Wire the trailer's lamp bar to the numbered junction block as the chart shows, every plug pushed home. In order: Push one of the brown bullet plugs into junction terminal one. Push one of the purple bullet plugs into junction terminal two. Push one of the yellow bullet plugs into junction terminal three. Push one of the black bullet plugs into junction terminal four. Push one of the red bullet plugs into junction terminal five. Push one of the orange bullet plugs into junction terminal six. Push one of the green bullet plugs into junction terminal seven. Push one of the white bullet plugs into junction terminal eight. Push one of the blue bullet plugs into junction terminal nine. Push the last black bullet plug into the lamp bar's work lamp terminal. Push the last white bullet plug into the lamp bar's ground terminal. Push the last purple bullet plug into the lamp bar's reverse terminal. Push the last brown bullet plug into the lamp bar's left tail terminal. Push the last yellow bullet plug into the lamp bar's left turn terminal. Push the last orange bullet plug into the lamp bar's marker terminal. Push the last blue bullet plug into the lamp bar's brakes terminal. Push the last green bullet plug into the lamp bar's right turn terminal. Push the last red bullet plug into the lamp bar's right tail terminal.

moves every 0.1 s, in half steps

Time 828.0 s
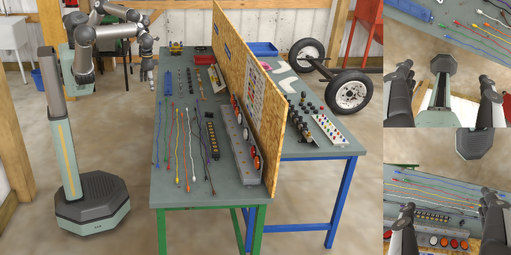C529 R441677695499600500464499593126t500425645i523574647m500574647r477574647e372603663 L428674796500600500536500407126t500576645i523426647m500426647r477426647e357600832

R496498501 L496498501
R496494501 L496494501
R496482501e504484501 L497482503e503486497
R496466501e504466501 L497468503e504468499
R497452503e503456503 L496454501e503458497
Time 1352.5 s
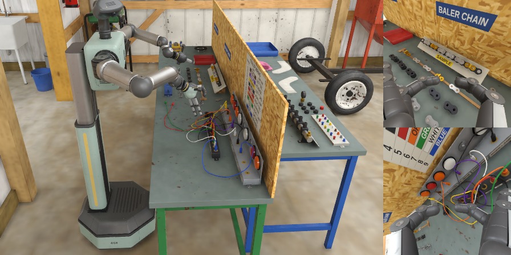C529 R516703703569563536473568432025t500478629i523600631m500520631r477601631e445644604 L501705865570547554562500421025t500523629i523398629m500480631r477397629e389649875

R438498595512484518500
R440498594512484518500e544488545
R440498594511484520500
R440496594509486520500
R438498595509486520500
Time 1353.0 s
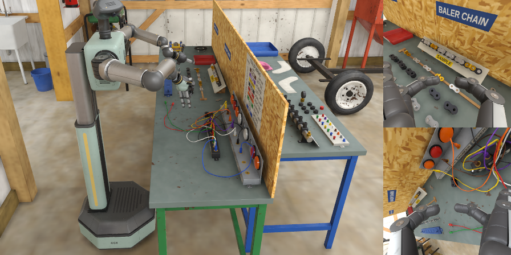C529 R499703729550570551469570435025t500478629i523600631m500520631r477601631e457642618 L501705865570547554562500421025t500523629i523398629m500480631r477397629e389649875

R440498592509488522500
R440498592508490525500e542492572
R440498592508492525500e542492581
R438498595508494527500e539500585
R440498592506496527500e532504585
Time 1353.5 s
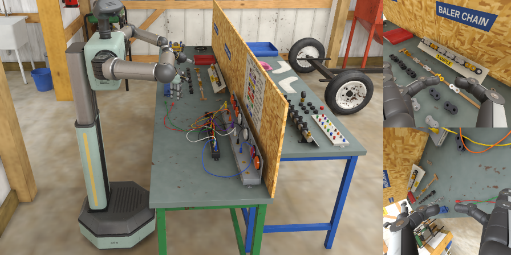C529 R483703756529575560459566437025t500478629i523600631m500520631r477601631e469640639 L501705865570547554562500421025t500523629i523398629m500480631r477397629e389649875

R440498594507498529500e527504588
R440498592505500532500 Le504502499
R440496592505502532500
R438496595504506534500
R441504588500508535500
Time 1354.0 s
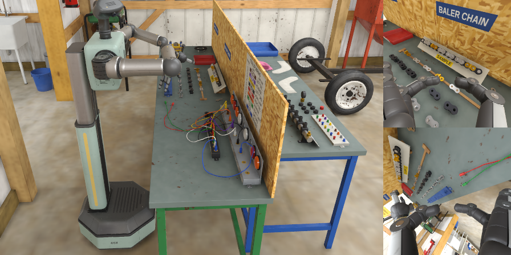C529 R466703782506577563439553441025t500478629i523600631m500520631r477601631e475642664 L501705865570547554562500421025t500523629i523398629m500480631r477397629e390649875

R448508578496512534500
R454518568491514533500
R465532551486516530500
R474544537482520529500
R483554523479520525500
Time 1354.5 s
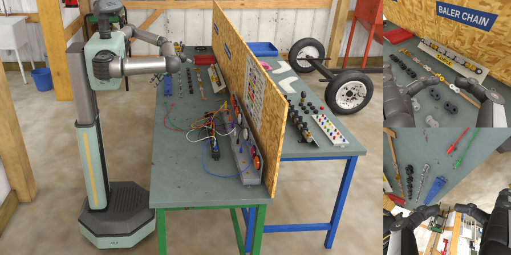C529 R455710800490583555419525447025t500478629i523600631m500520631r477601631e473647687 L501705865570547554562500421025t500523629i523398629m500480631r477397629e390649875

R489560513479522523500
R493566506481522523500
R497576503481524523500
R498588500485522522500
R498592499490518519500
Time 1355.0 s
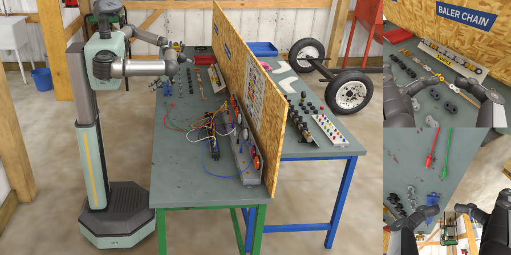C529 R454730803480588542407497463025t500478629i523600631m500520631r477601631e470657698 L501705865570547554562500421025t500523629i523398629m500480631r477397629e390649875

R497582497496512511500
R497560497499506504500
R499534494500502502500
hold
hold
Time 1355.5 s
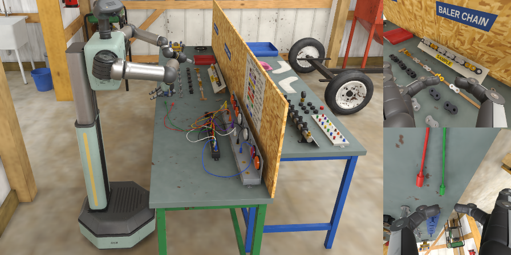C529 R454745802477588542406490469025t500478629i523600631m500520631r477601631e468666699 L501705865570547554561500421025t500523629i523398629m500480631r477397629e390649875

hold
hold
hold
R498496499
hold
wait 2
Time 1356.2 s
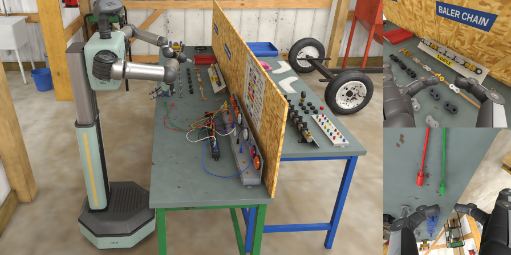C529 R454744802477588542406490469025t500478629i523600631m500520631r477601631e468666699 L501705865570547554561500421025t500523629i523398629m500480631r477397629e390649875

R499520502500506500500
R497544507500510500500
R496554507500510500500
R497552503500508500500
R496544501
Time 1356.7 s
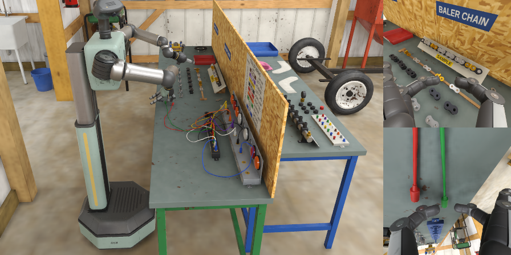C529 R453756804480588543404490476025t500478629i523600631m500520631r477601631e465672701 L501705865570547554562500421025t500523629i523398629m500480631r477397629e390649875

R498530499501502498500
R498514499
R499504496
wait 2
R498502499t500502501i500502498m500496500r500502498
Rt500504501m500495500
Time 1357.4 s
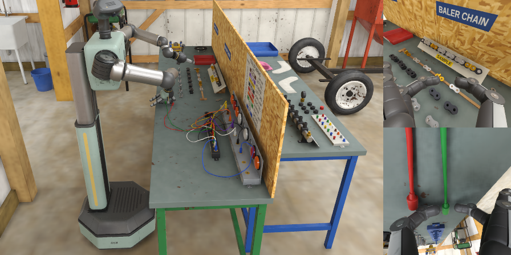C529 R454759805481588544403491476023t500479628i523600631m500520631r477601631e464675701 L501705865570547554562500421025t500523629i523398629m500480631r477397629e390649875

R496502501m500495500
R496504501t500503501m500495500
Rt500503501i500503497m500495500
Rt500502501m500495500
Rt500503501m500495500
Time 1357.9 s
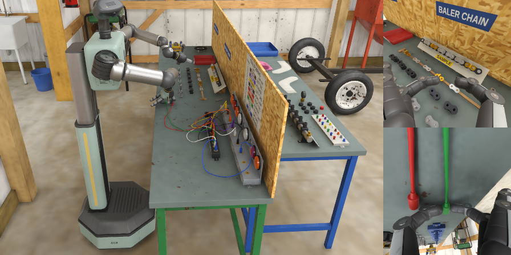C529 R454759805481588544403491476011t500483628i523599632m500512631r477600632e464675702 L501705865570547554561500421025t500523629i523398629m500480631r477397629e390649875

R493502497t500500501m500499500
R493500497t500507496i500502498m500487491r500501499
R495494497t500515490i500499500m500475480r500498501
R495486497t500521484i500496503m500468470r500495504
R498476499t500519487i500494504m500472477r500493505
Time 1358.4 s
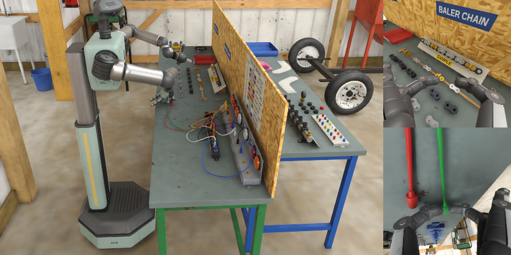C529 R453758805481588544403491476008t500484628i523595636m500510629r477595635e464674702 L501705865570547554562500421025t500523629i523398629m500480631r477397629e390650875

R500466498t500517489i500493505m500474482r500493505
R500458498t500514491i500494504m500479486r500494504
R497454497t500511493i500498501m500483490
R498450499i500501499m500483489r500501499
R498468499
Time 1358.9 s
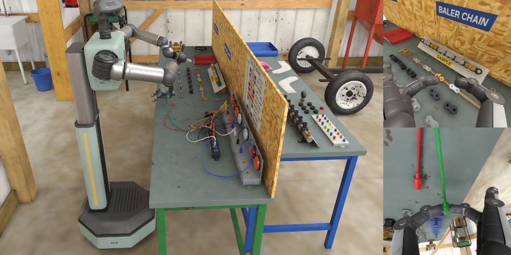C529 R453747805481588544403491476008t500484629i523583644m500510630r477584643e466669701 L501705865570547554561500421025t500523629i523398629m500480631r477397629e390649875

R498488499
hold
hold
Ri500506496r500506496
R502480489500498498500
R509448477499496496500
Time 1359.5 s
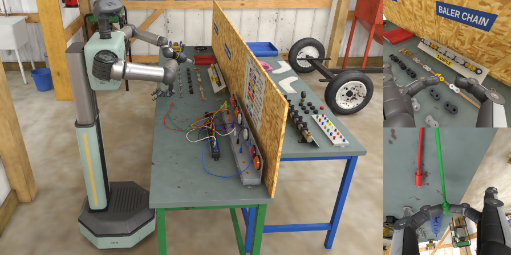C529 R454744805481588543403491475008t500484629i523583644m500510630r477583643e467667700 L501705865570547554561500421025t500523629i523398629m500480631r477397629e390650875

R516420461500492492500e523444466
R519402450505486485500
R524398437508482480500
R530406427511480477500t500514491m500480486
R538418415514478472500t500516489m500477483
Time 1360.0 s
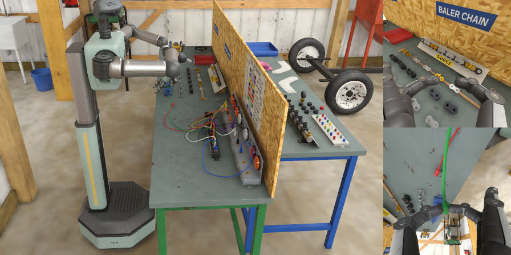C529 R460720790489588546407508463008t500484629i523584643m500510630r477584643e474652683 L501705865570547554561500421025t500523629i523398629m500480631r477397629e390649875

R542434406515478468500t500518487m500474480
R544448399515480468500t500520485m500471476
R547460392515484468500i500505497
R550468388513488468500t500517488i500504497m500475482r500504498
R550476388509492469500t500514490i500503498m500480486r500503498
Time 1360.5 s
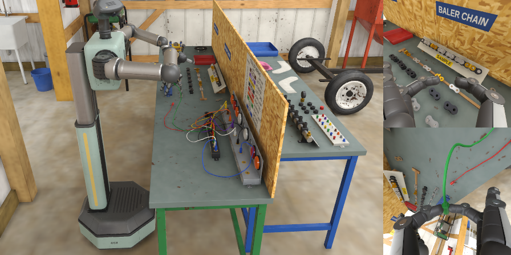C529 R473707763507582557422540452007t500485629i523585642m500510631r477584643e472646648 L501705865570547554561500421025t500523629i523398629m500480631r477397629e390649875

R550480388506498472500t500512492m500483489
R548484390505504476500i500503498r500502499e446496385
R550486390503510479500i500504497r500499500
R551490385502514481500
R550492388502514483500
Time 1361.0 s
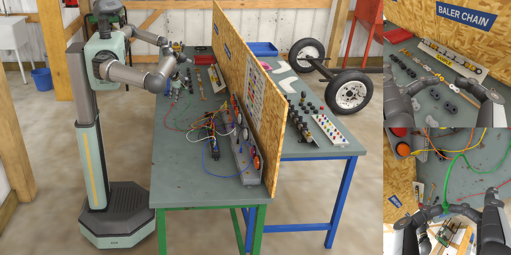C529 R488703732529575559431559458007t500484629i523584643m500510631r477585642e456646616 L501705865570547554561500421025t500523629i523398629m500480631r477397629e389649875

R550492388504516483500i500505497r500497501
R550494388502518481500r500496502
R551498385500520482500
R550498390500520482500r500496502e421502445
R551498387495520481500e426500456
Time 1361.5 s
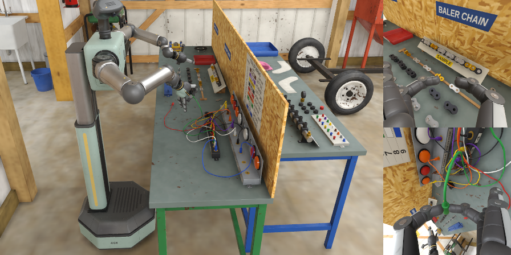C529 R503701702551567554437571470007t500484629i523588641m500510631r477581644e433649596 L501705865570547554561500421025t500523629i523398629m500480631r477397629e389649875

R550496390491518480500e436498464
R550498392489516480500
R550500392487516480500
R552500389483516481500
R552500391481516482500
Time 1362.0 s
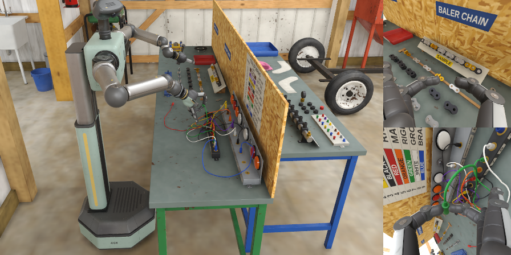C529 R518701672570561537446579471007t500484629i523588641m500510631r477579645e417649589 L501704865570547554561500421025t500523629i523398629m500480631r477397629e390650875

R552500391479514482500
R550498392475514483500
R552500391474514484500
R552500391472514486500t500513491m500482488r500498500
R552500391470512486500
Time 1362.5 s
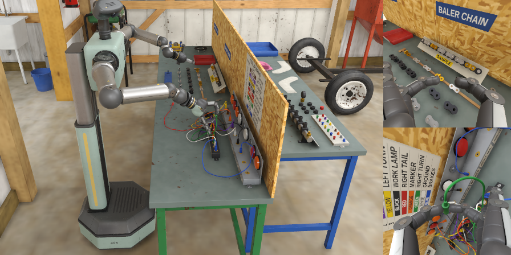C529 R534701641582556513453578459007t500484629i523588641m500510631r477578645e413649587 L501704865570547554561500421025t500523629i523398629m500480631r477397629e390650875

R553498395469512489500t500515489m500478485r500499500e513500503
R554498397469512491500t500517487m500475481e522496507
R554496399467512491500t500520486m500470475
R556498396464514494500t500522484m500468471
R555500401461512499500t500524482m500466468
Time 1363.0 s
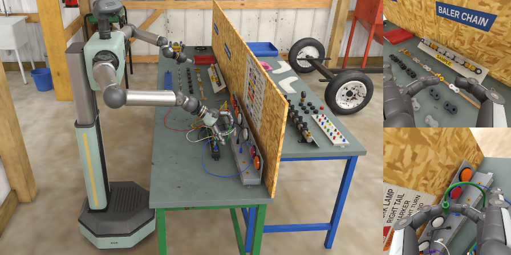C529 R549701611586549488454566441007t500485629i523588641m500510631r477577645e418650589 L501704865570547554562500421025t500523629i523398629m500480631r477397629e390649875

R554498405460512503500m500465467
R553498418460510505500t500525481
R551500439461506509500
R548514460460504514500
R542534480461500517500
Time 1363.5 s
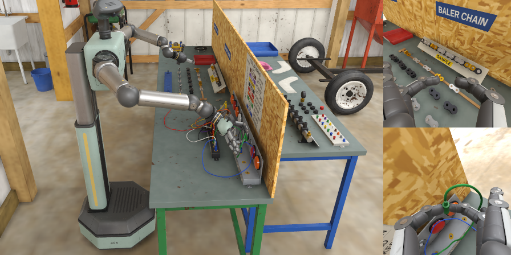C529 R564703590581546464446537425007t500485630i523588641m500510632r477577645e432651596 L501704865570547554562500421025t500523629i523398629m500480631r477397629e389649875

R530560497461496519500
R515582505464494521500t500525480m500464465
R505596505467494518500t500524481m500465467
R501604504472494513500t500521484i500499501m500468473r500497502
R499602502477496507500t500518488i500497502m500472479r500494503
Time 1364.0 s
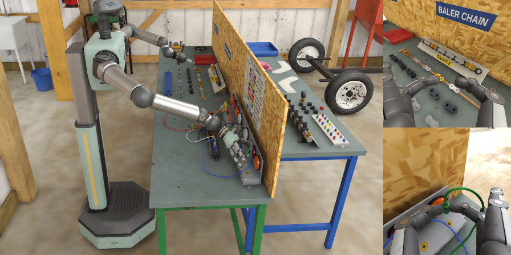C529 R569726590576546453446502416007t500485630i523588641m500510632r477577645e445659606 L501704865570547554562500421025t500523629i523398629m500480631r477397629e389649875

R499584502486498501500t500515491m500477484
R496554501492498500500t500514492i500499500m500478486r500499500
R496522501t500514491i500501499r500502499
Ri500502498r500504498
Rm500478485
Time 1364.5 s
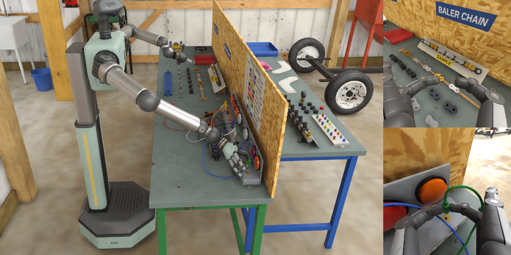C529 R569739590576543451448495415007t500485630i523583644m500510632r477575646e449665611 L501704865570547554562500421025t500523629i523398629m500480631r477397629e389649875

Ri500505497
hold
hold
R496500501
hold
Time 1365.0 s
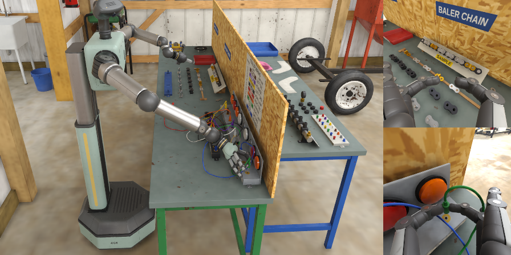C529 R569739590576543451448495415007t500485630i523586642m500510632r477576645e449665611 L501705865570547554562500421025t500523629i523398629m500480631r477397629e389649875

hold
hold
R499510502501500498500
R499522502
R497526503
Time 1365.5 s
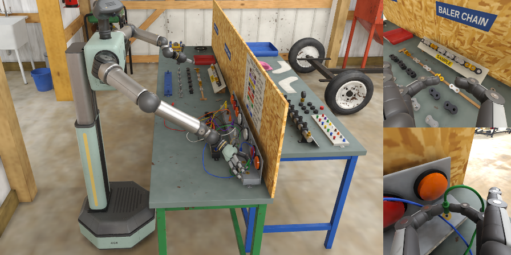C529 R569743590576542451447496415007t500485630i523587642m500510632r477576645e449667613 L501704865570547554562500421025t500523629i523398629m500480631r477397629e389649875

R496522501
R498518500
R498510500
R498506499
R498506499t500515490i500502498m500477483r500501500
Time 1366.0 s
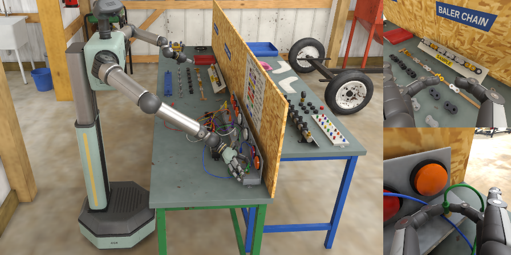C529 R569746591576542451447496415007t500485630i523587642m500510632r477577645e450670615 L501704865570547554562500421025t500523629i523398629m500480631r477397629e389649875

R498508500t500518488m500473480
R498508500t500520486m500471476 L500498498
Rt500522484m500468472
R498506500t500523481m500466468
Rt500525479m500464464
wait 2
R498506500
R498508500
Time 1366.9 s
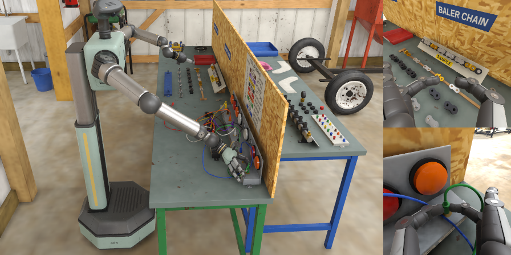C529 R569747591576542451447496415007t500486630i523584643m500510632r477578645e451670615 L501704865570547554562500421025t500523629i523398629m500480631r477397629e390649875

R496510501
R496512501
hold
R496512501
R496514499
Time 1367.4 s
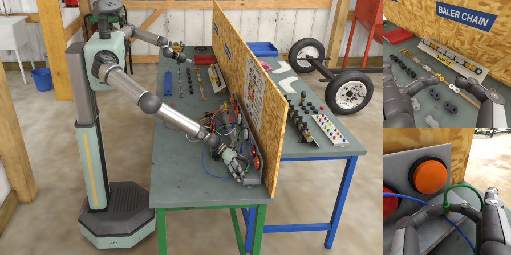C529 R569747591576542451447496415007t500486630i523584643m500510632r477578645e451671616 L501704865570547554562500421025t500523629i523398629m500480631r477397629e390649875

hold
R496512501
R496512501
R496514501
hold
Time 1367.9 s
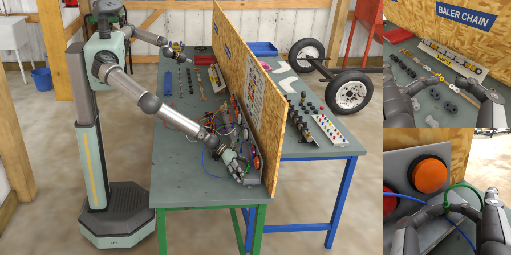C529 R569748591576542451447497415007t500486630i523584643m500510632r477578645e451671616 L501704865570547554562500421025t500523629i523398629m500480631r477397629e390649875

R496516499
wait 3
R494518499
hold
R494520499
hold
hold
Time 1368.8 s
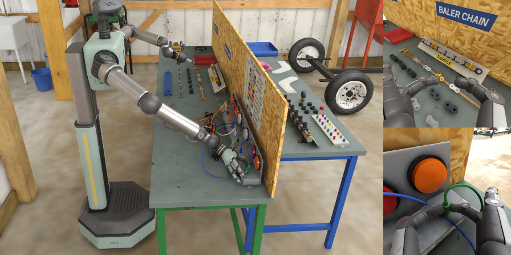C529 R569748591577541451447497415007t500486630i523584643m500510632r477578645e451672616 L501704865570547554562500421025t500523629i523398629m500480631r477397629e390649875

R494514501t500523482i500503498m500466469r500502499
R496510501t500512490i500511493m500481484r500512494
R496504501t500498498i500517488m500502496r500518489
R496500501t500492500i500515489m500510498r500518488
R496498501t500491500i500508493m500512499r500515489
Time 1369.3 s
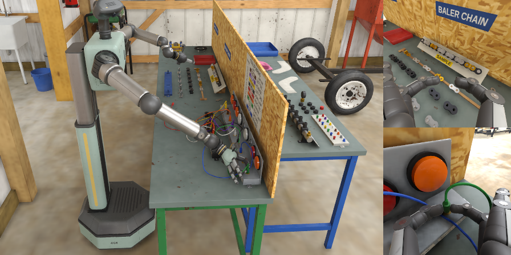C529 R569749591576543451447496415015t500482629i523596635m500515629r477595635e451671615 L501705865570547554561500421025t500523629i523398629m500480631r477397629e390650875

Rt500491500i500504497m500511501
Rt500496500i500504497m500504501r500505496
Rt500499500i500504497
Ri500504496m500499500
Rt500501500i500504497m500499500
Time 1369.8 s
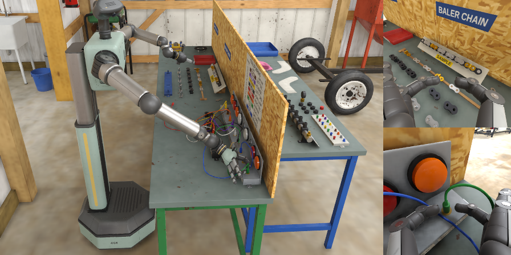C529 R569748591576542451447496415026t500477629i523599632m500521631r477603629e451671615 L501704865570547554562500421025t500523629i523398629m500480631r477397629e389649875

R494492501
R478466511
R462436521
R449414528506500499500
R448400531512500497500
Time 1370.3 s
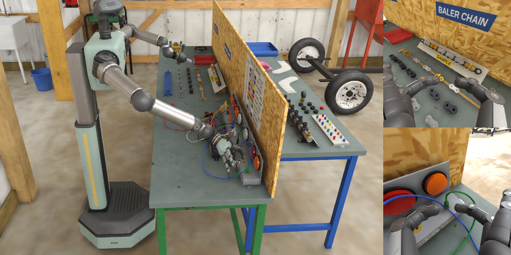C529 R561734596576543452447499415025t500478629i523602629m500521630r477603629e443662605 L501704865570547554561500421025t500523629i523398629m500480631r477397629e389649875

R462386521519498495500
R479378515529498491500
R484384520534496486500
R481392533537494483500
R470422554539490483500
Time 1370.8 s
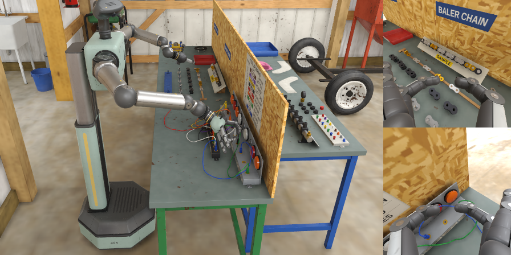C529 R555704604583545468452529417025t500478629i523603629m500521630r477603629e427651593 L501704865570547554562500421025t500523629i523398629m500480631r477397629e390649875

R463452577540488485500
R456478591540484488500
R453492597541482490500
R450498602539480493500e468494487
R449500607538480497500
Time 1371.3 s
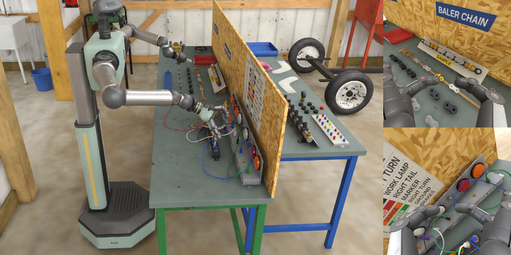C529 R542699630590544499469562428025t500478629i523603629m500521630r477603629e415650588 L501704865570547554562500421025t500523629i523398629m500480631r477397629e390649875

R448498611535480502500
R445500616532480507500
R445498616531482511500
R447498613530482514500
R447500615528482516500
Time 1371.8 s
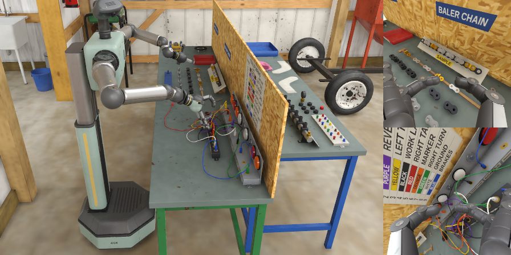C529 R528699662583548528473579445025t500478629i523603629m500521630r477603629e414650588 L501704865570547554562500421025t500523629i523398629m500480631r477397629e390649875

R447498615526484516500
R447498615525484519500e540494513
R447498615523482519500e545494518
R449496615522482522500
R446498618522482524500
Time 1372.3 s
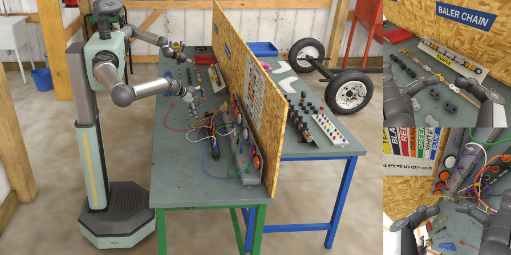C529 R513699695567553551465584459025t500478629i523603629m500521630r477603629e425650592 L501704865570547554562500421025t500523629i523398629m500480631r477397629e390650875

R449498613518484523500
R447500613516482525500
R449496615514484525500
R449498615510484526500e580492561
R449496615508486525500e581488573
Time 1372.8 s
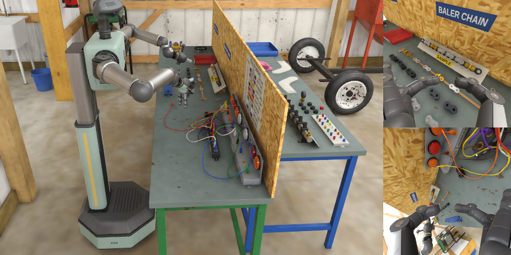C529 R499699727545559567451579463025t500478629i523603629m500521630r477603629e444650604 L501704865570547554562500421025t500523629i523398629m500480631r477397629e390649875

R449496615506488525500e580492580
R446498618504488528500e579496592
R449496615504490528500e572492596
R446496618503492530500
R445498616501496531500
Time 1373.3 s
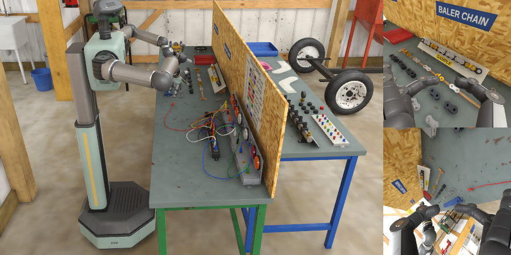C529 R485699759521566572435565460025t500478629i523603629m500521630r477603629e464648629 L501705865570547554562500421025t500523629i523398629m500480631r477397629e390650875

R447496615501500531500
R447498615501502533500
R450500608498506533500
R450506602492512537500e520490629
R460522581485518534500
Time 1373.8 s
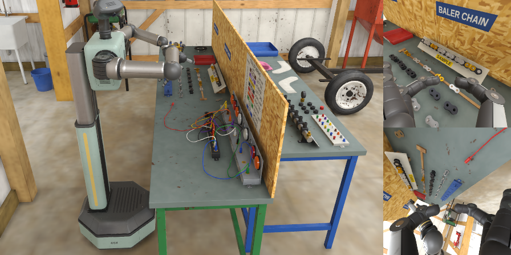C529 R471701790503573569415538463025t500478629i523603629m500521630r477603629e475647662 L501704865570547554562500421025t500523629i523398629m500480631r477397629e390649875

R471542558481520531500
R480556538478522530500
R489566521476524528500
R495578512477526526500
R496588507477526526500
